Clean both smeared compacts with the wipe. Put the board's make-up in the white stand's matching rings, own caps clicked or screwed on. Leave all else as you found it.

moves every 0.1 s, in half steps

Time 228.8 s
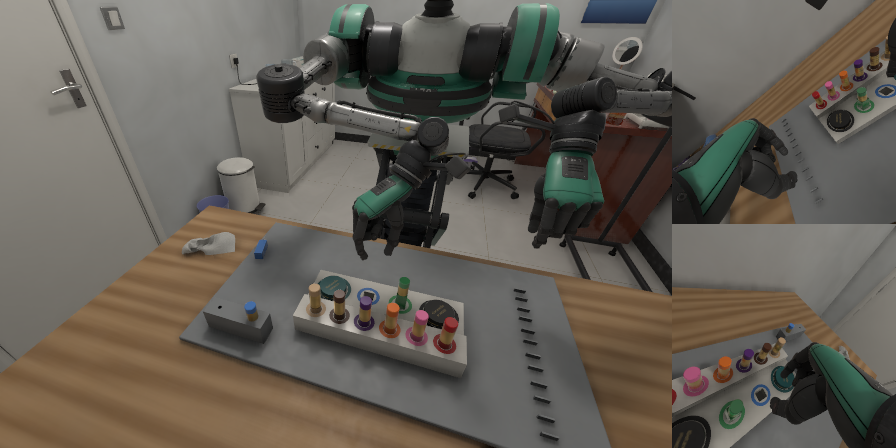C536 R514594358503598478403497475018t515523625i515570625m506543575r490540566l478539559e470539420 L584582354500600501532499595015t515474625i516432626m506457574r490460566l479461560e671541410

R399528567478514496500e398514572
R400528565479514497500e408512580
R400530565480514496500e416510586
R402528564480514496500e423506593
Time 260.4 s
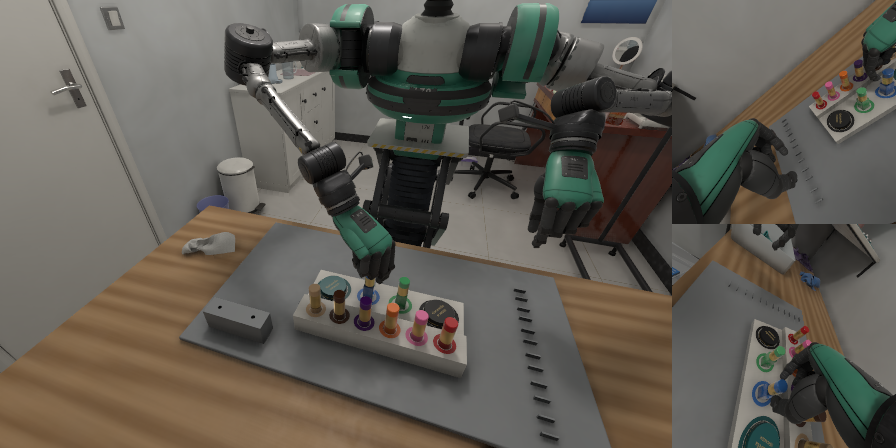C536 R515603352500600499579499439015t515526624i515568626m507544574r490540566l479539559e452523432 L584582354500600501532499595015t515474625i516432626m506457574r490460566l479461560e671541410

R500500500501416501500
R500498500500404500500
R501498499500396500500
R501498501500392500500
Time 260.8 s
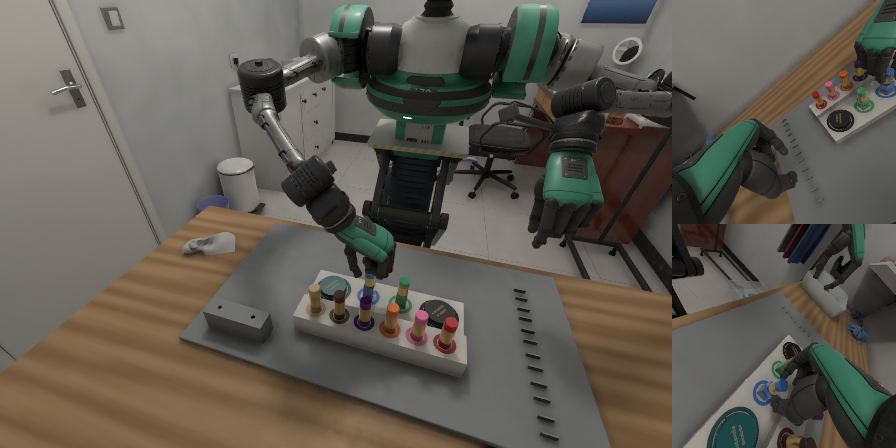C536 R514603352500600499600500500015t515526624i515568626m507544574r490540566l479539559e459538427 L584582354500600501532499595015t515474625i516432626m506457574r490460566l479461560e671541410

R503498500500394503500t500502500i500496500
R503498500500410503500t500505500i500494500
R500498500500432503500i500494500
R497498500500460503500t500504500i501494500
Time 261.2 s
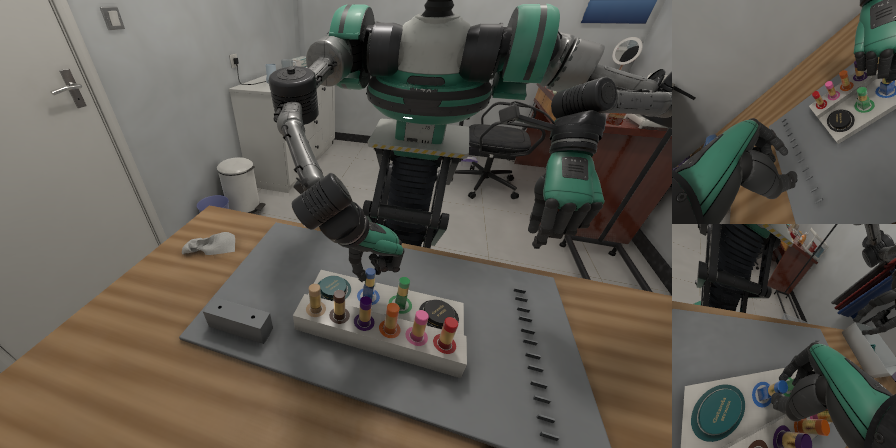C536 R515603353501600499584500554009t515530624i515563626m507544574r490540566l479539559e477540416 L584582354500600501532499595015t515474625i516432626m506457574r490460566l479461560e671541410

Rt500504500i501494500
R500498500t500501500i501497499
Rt500506498i501493497m500499499r500500499l500500499
Rt501511496i502489495m500500497r500500497l500500497
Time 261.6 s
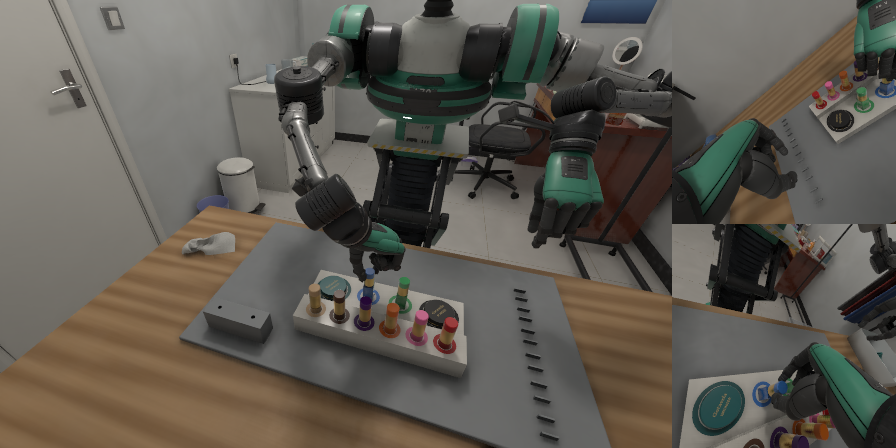C536 R515603353500600499583501556007t515530624i516560625m507544573r490540565l479539559e480540415 L584582354500600501532499595015t515474625i516432626m506457574r490460566l479461560e671541410

Rt501513496i501488496l501500497
Rt501513496m500500497r500500497
Rm500500497r500500497l501501498
Rm500500497l501500498
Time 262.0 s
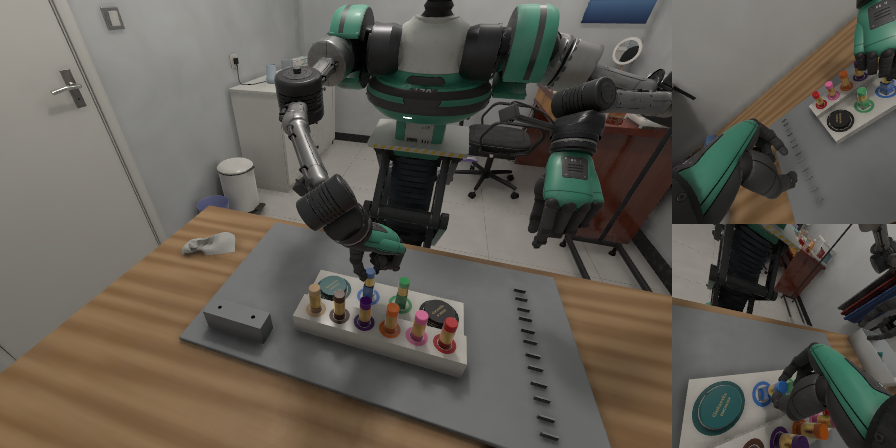C536 R515603353499600499583501556006t515531624i516560625m507544569r490540562l479540556e480540415 L584582354500600501532499595015t515474625i516432626m506457574r490460566l479461560e671541410

R499500501500512500500t501512497i502488496m500500497r500500497l500500498e483494505
R500500500500534500500m500500497r500500497l500500498
R497500500499562499500
R499500501499586499500m500500497r500501497l500501498e402498553
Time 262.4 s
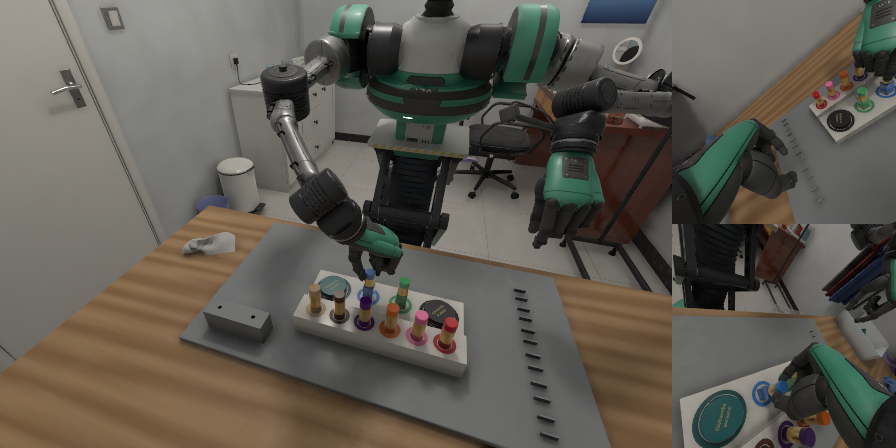C536 R515603352499600499595501531006t515531624i516560625m507544566r490540559l479540553e472539418 L584582354500600501532499595015t515474625i516432626m506457574r490460566l479461560e671541410

R497500503499600499500
R499500501499606499500m500500497l500501498e409480563
R500502500497602497500
R500500500497594497500m500501498r500501499l500501499e447456542
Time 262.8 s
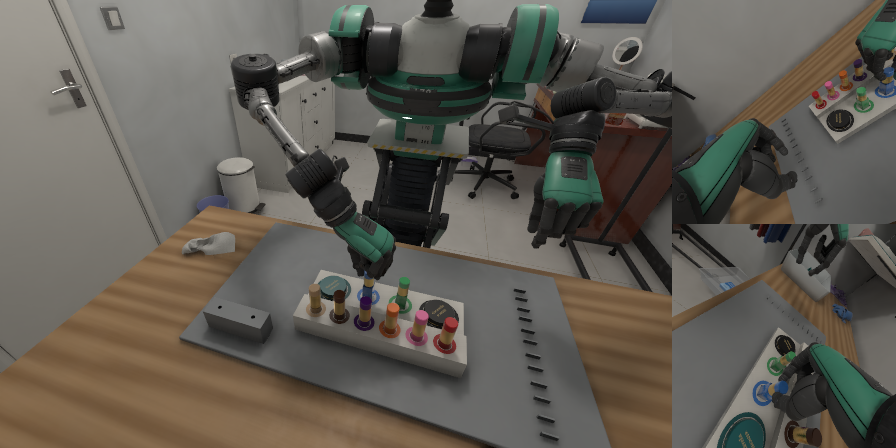C536 R515603352499600499593500462006t515531624i516560625m507544563r490541557l478541551e455536430 L584582354500600501532499595015t515474625i516432626m506457574r490460566l479461560e671541410

R500500500499584499500e469438525
R499502501499576499500
R500502503499570499500r499502499
R500502503501566499500e499472501
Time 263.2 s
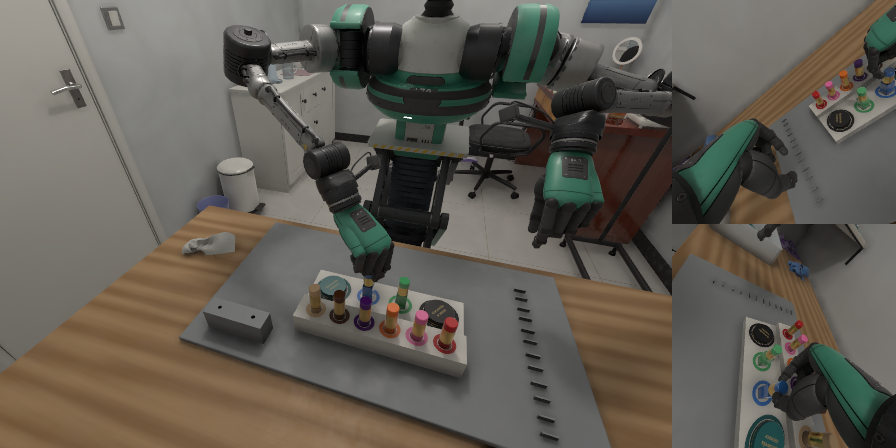C536 R515603353499600498562499422007t515531624i516560625m507545562r490542556l478542551e451524433 L584582354500600501532499595015t515474625i516432626m506457574r490460566l479461560e671541410

R501502501501570499500e494522505
R501502499500582500500e492566509
R499502499499594499500
R496502498499602499500
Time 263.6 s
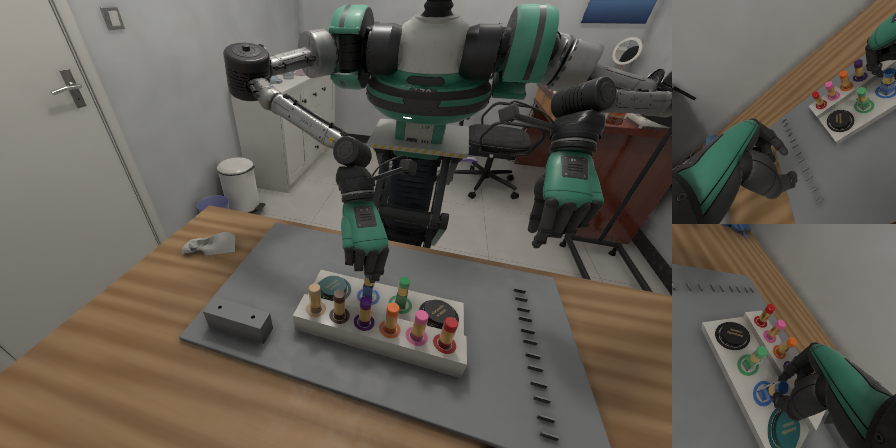C536 R515603353501600499511499401007t514531624i516560625m507545562r490543556l478542551e450531434 L584581354500600501532499595015t515474625i516432626m506457574r490460566l479461560e671541410

R499502499499606501500t504512496
R499502499499610501500e558528451
R499502499500610500500
R500500500500610500500e578522446
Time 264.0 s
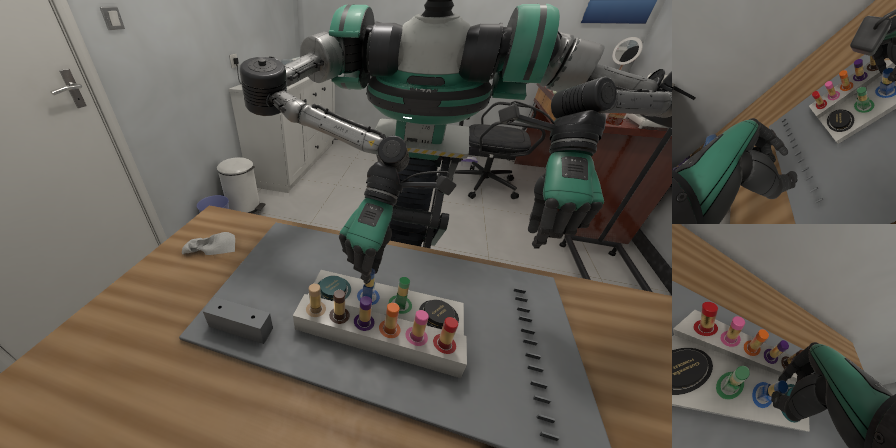C536 R514604352501600498441498419006t517531624i516560625m507545562r490543556l478542551e460537426 L584582354500600501532499595015t515474625i516432626m506457574r490460566l479461560e671541410

R501500501500604500500t501508498i501493498e581514449
R501500501501586501500t500502500i500498500
R500500503503564500500t500499500i500501500
R500500503503536500500t500499500i500501500
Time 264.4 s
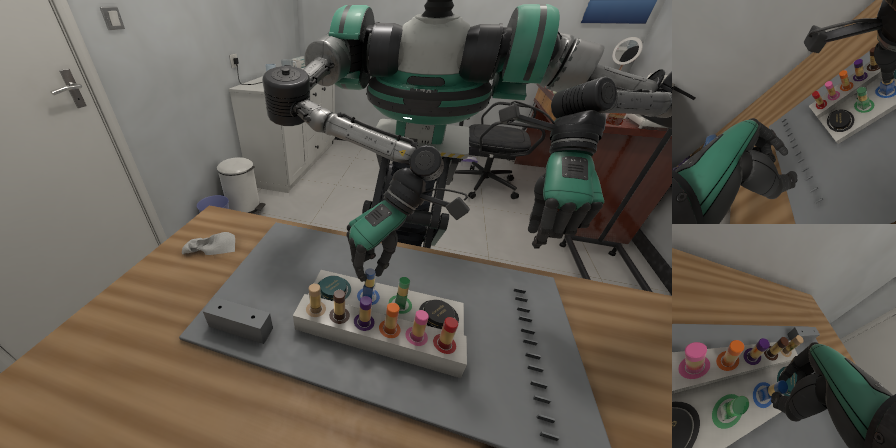C536 R515604352500600498408499461009t516530624i515562626m507545562r490543556l478542551e473540418 L584582354500600501532499595015t515474625i516432626m506457574r490460566l479461560e671541410

Rt500498500i500502500
Rt500498500i500502500
R500500500500492500500t500496500i500504500
R500500500500472500500t500497500i500504500m500500502r500499501l500499501
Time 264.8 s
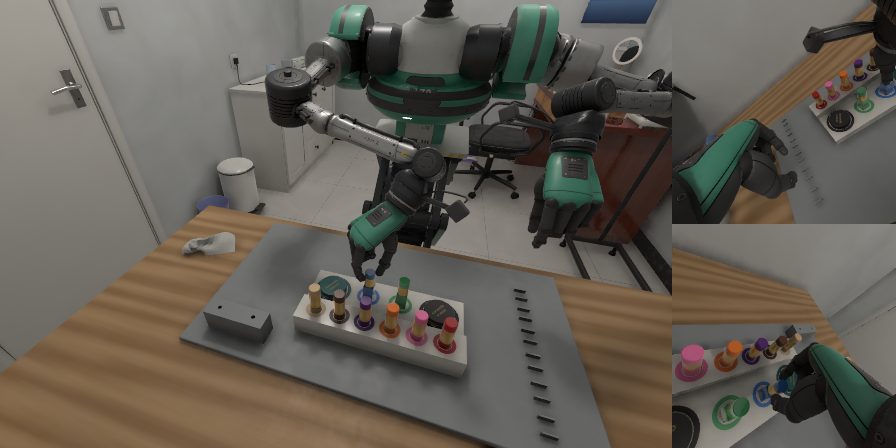C536 R515604352500600498408499460013t516527624i516565626m507545562r490543556l478542551e474541418 L584582354500600501532499595015t515474625i516432626m506457574r490460566l479461560e671541410

R500498500500448500500m500499505r500498504l500499504e459480518
R499498501501422501500i500502500m500499506r500499503l500499503
R499500501501404501500m499500506r500499507l501499505
R499500501501394501500t499500501e422472548
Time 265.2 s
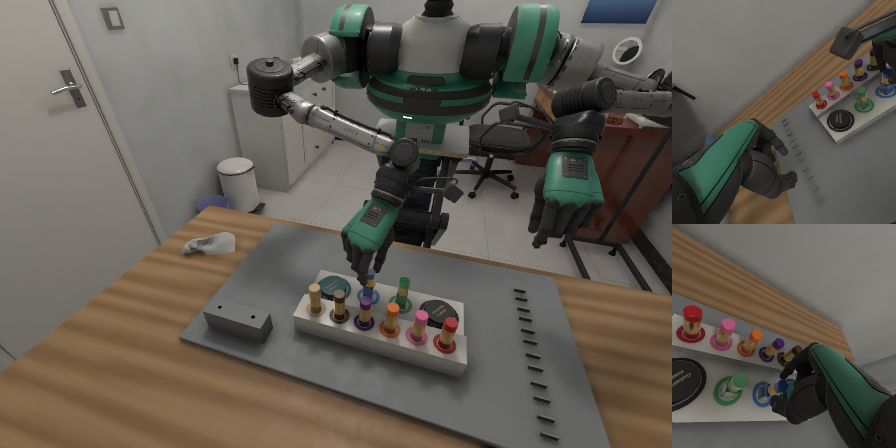C536 R515604352499600499443498418015t516526624i516568626m506544569r490541561l478540556e464537423 L584582354500600501532499595015t515474625i516432626m506457574r490460566l479461560e671541410

R499500501500392500500m499501503r500500504l500500503
R499498501501392499500t499500500m500500502r500500502l500500502
R500498500501394499500m500500502r500500502e451478547
R500498500501402499500m500500502
